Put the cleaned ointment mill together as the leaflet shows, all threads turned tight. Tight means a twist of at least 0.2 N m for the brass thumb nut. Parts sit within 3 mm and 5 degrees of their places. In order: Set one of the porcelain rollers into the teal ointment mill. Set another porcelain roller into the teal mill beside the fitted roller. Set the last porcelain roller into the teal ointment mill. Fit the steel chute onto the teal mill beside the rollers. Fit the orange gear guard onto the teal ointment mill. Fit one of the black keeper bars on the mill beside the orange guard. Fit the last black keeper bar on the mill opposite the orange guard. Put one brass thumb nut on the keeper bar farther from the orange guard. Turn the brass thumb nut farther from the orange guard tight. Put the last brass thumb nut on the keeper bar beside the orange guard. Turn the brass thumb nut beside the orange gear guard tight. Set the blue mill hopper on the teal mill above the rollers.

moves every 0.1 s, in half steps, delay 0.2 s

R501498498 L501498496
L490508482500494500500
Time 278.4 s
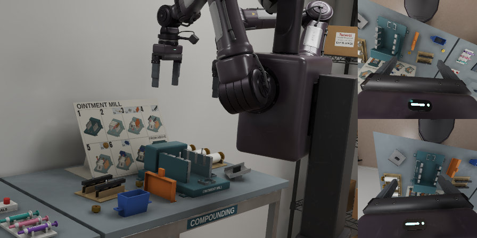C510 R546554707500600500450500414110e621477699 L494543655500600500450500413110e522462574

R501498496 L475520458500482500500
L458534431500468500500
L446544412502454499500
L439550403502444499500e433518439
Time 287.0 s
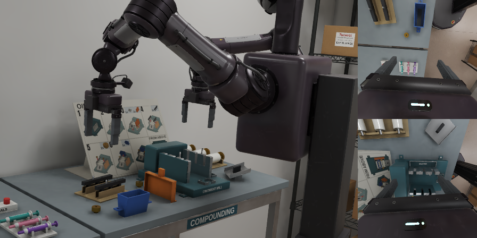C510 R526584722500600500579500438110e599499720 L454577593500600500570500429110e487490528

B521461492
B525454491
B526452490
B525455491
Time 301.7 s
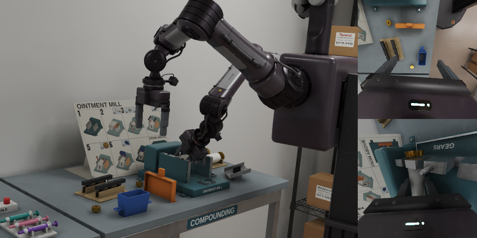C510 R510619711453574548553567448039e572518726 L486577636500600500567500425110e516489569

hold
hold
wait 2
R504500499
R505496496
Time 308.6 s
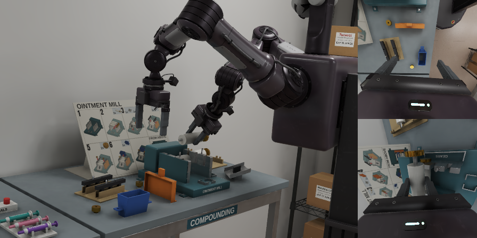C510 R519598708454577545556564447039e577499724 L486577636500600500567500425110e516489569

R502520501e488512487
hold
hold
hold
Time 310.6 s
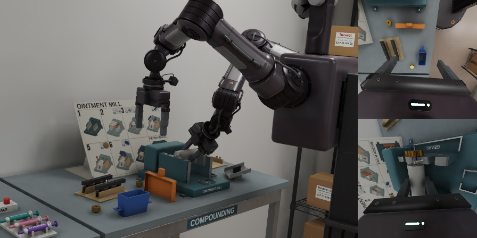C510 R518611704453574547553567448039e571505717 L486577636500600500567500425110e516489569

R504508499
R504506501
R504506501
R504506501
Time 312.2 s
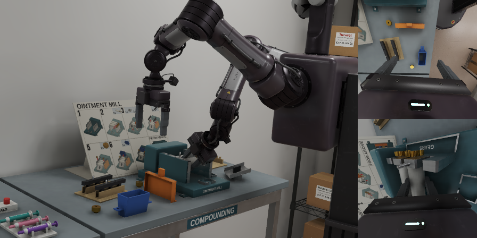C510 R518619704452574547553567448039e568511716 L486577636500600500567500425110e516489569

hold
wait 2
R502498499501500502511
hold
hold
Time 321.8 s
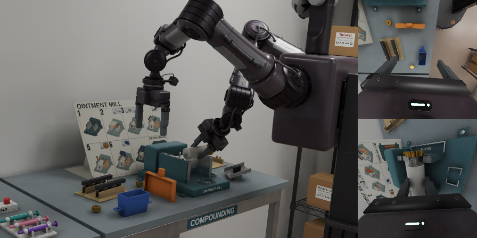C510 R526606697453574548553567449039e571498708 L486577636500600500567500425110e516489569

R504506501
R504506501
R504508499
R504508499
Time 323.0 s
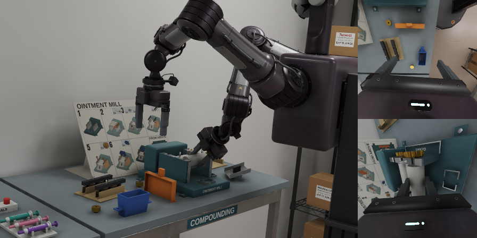C510 R526613697453574548553567449039e568503707 L486577636500600500567500425110e516489569

R504508499
R504508499
R504508501e497516509
R504506501e497524518
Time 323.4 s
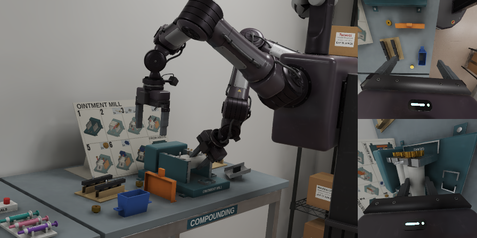C510 R526616697453574548553567449039e567505707 L486577636500600500567500425110e516489569

R504506501e498520515
R504508501
R504506499
R502502499
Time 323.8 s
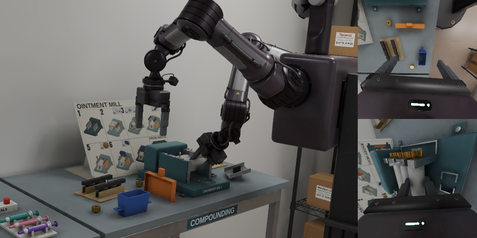C510 R526618697453574548553567449039e566509709 L486577636500600500567500425110e516489569

hold
hold
hold
R502496501500500500500
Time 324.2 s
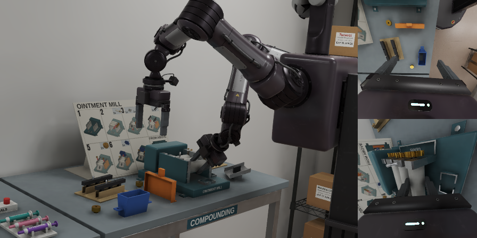C510 R526619697452574547553567448039e566510709 L486577636500600500567500425110e516489569

hold
hold
R504496499
R504498499501500502511
hold
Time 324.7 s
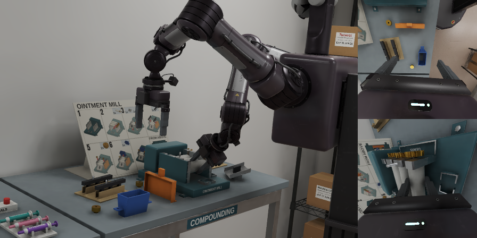C510 R525619697452574547553567448039e566510709 L486577636500600500567500425110e516489569

R502500501500500500500
hold
R504498501
R512486492
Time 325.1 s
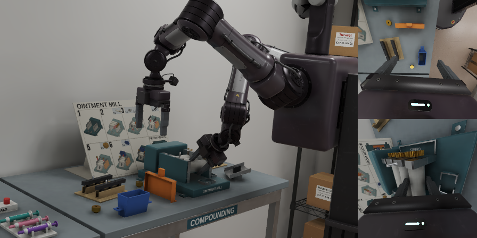C510 R525619697452574547553567449050e566510709 L486577636500600500567500425110e516489569

R523470480
R527452477498502499500e510468499
R526440484493506496500e523440501
R537438512482512495500e548428542
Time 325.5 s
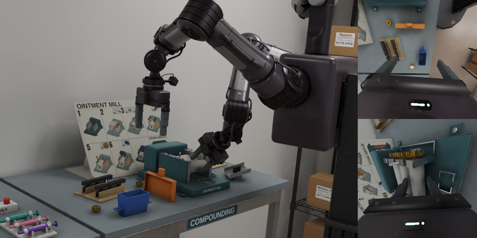C510 R528615694452574547553567448050e567506709 L486577636500600500566500425110e516489569

R553442544472520492500e581436601
R567462570465526488500e606462637
R575490582460528485500e623494644
R577510581462530484500e627526635
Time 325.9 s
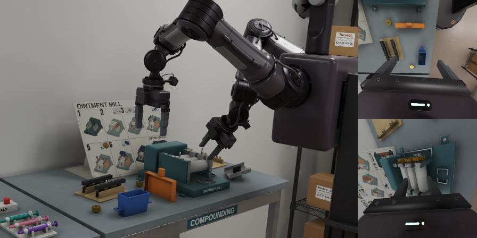C510 R537602699462583540549555432050e584493727 L486577635500600501567500425110e516489569

R575516574466530483500e625540608
R574522572467530481500e624550586
R576526573468532478500e625568573
R574534572471532480500e607572551
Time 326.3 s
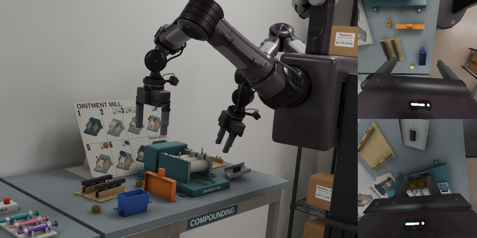C510 R553604717480596520536527411050e612500752 L486577636500600500566500425110e516489569

R561546563478526482500
R543550545485518486500
R521544521491512492500e509536510
R507532504497506497500e498530507
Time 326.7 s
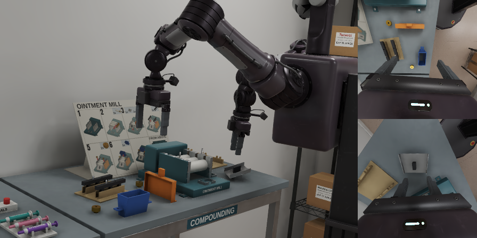C510 R568613732497600503519503402050e630513760 L486576636500600500566500425110e516489569

R502514499e492516502
hold
hold
hold
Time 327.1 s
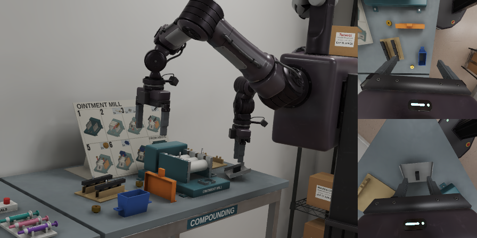C510 R569619733500600500515500401050e630517761 L486577636500600500567500425110e516489569

hold
hold
R499498496
hold
hold
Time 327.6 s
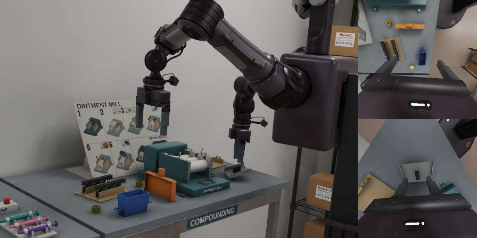C510 R569619733500600500515500401050e630517761 L486577636500600500567500425110e516489569

hold
R502520499e495520504
R502542499e487536504
R504546501e489530503
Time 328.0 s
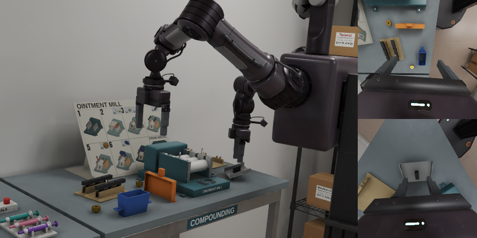C510 R569619733499600500515500401050e629518761 L486577636500600500567500425110e516489569

R502536499500500500500
R502520499
R501506498
hold
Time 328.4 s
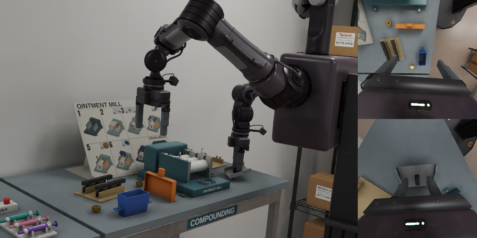C510 R569628733500600500515500401050e627523762 L486577636500600500567500425110e516489569

hold
R502498499500500500460
R500498500500500500460
R500498500500500500460
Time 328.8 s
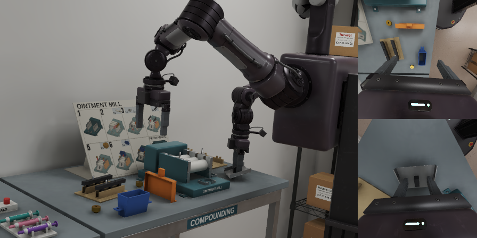C510 R569629733500600500515500401050e627523762 L486577636500600500567500425110e516489569

hold
R502498499500500500471
hold
hold
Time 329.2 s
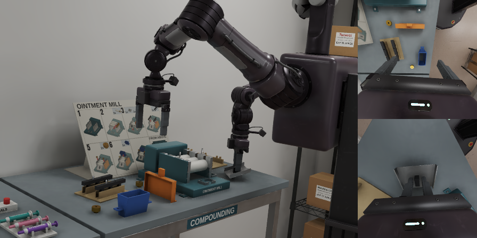C510 R569628733500600500515500401012e627523762 L486577636500600500567500425110e516489569

hold
R502498499500500500496
hold
R501494498501498502500
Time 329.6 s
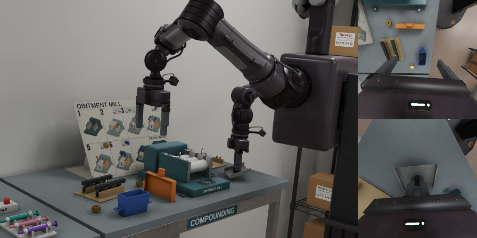C510 R569628733500600500515500401012e627523762 L486577636500600500567500425110e516489569

R501470496501488502500
R501440489501474502500
R496420466501450504500
R492412438503426503500e480452489
R488430412505412503500e449450484
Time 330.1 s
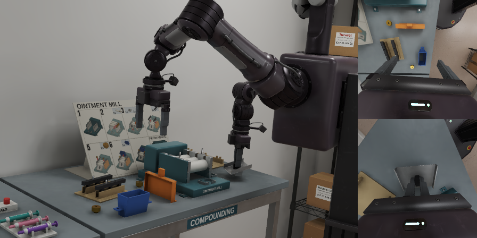C510 R569620732499600500530500405012e630519761 L486577636500600500567500425110e516489569

R481454397506404505500
R471470396506402505500
R462476401507402504500
R447476409507402504500e401466451
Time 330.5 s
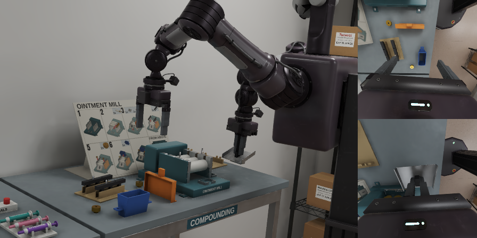C510 R565607712495600502584505446012e615510757 L486577636500600500567500425110e516489569

R433476418507404504500e407464441
R420484424509406503500e409474434
R417500433512408505500e415488432
R432532449510420505500e431504444
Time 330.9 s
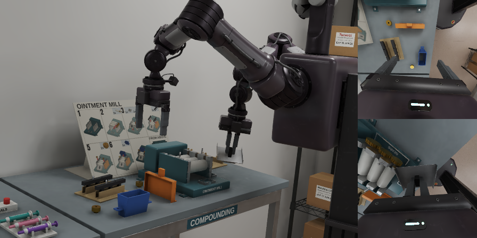C510 R552603692491600503598508518012e594503744 L486577636500600500567500425110e516489569

R458560471507438504500
R483560491505460503500
R498544501502480501500
R505520503
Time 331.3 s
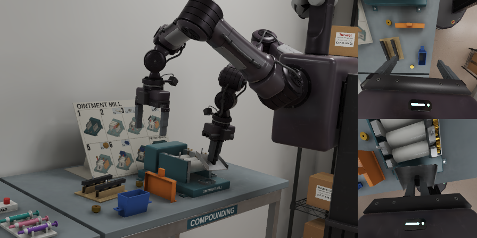C510 R538612682487599504573507568012e581506734 L486577636500600500567500425110e516489569

hold
R502496501
hold
R502498501
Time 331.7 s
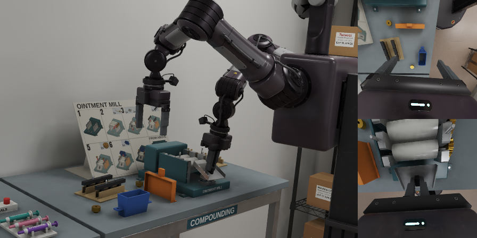C510 R538616682487599503569507572012e580508734 L486577636500600500566500425110e516489569

R501500504
R498502507501500502500
R498504507
R501506504
